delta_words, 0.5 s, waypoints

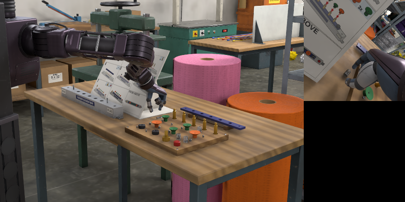R 16 500 1667, 0 100 0, 81 0 58, 17, tips 13 19 104, 13 60 105, 5 36 63, -9 34 55, -18 32 50. Base. Camera 550, 0 27 96, 100 0 0

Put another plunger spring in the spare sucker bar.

R right 11 down 3 away 4 tipaway 4 cw 11 tipleft 2 open 1t500500500i500500500m500500500r501500500l500501499 B500500500
